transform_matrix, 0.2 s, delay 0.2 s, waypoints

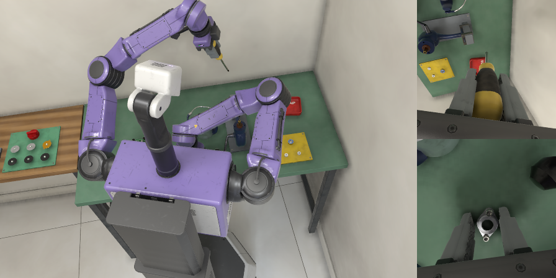R 307 19 16, 17 -6 -98, -35 -94 0, 36. L 502 -49 397, 29 -20 -94, 96 1 29, 30. Base. Camera -450 -303 1281, 55 19 -82, 20 -98 -9
right matrix: 0.921 -0.352 0.168 0.307 -0.347 -0.936 -0.059 0.019 0.178 -0.004 -0.984 0.016; gripper: 0.036
left matrix: 0.046 0.957 0.286 0.502 0.980 0.013 -0.201 -0.049 -0.196 0.290 -0.937 0.397; gripper: 0.030
base: 0.000 0.000 0.000

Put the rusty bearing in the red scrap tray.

right matrix: 0.921 -0.352 0.168 0.307 -0.348 -0.936 -0.058 0.019 0.178 -0.006 -0.984 0.046; gripper: 0.035
left matrix: 0.043 0.958 0.284 0.502 0.980 0.014 -0.196 -0.049 -0.192 0.287 -0.938 0.398; gripper: 0.000
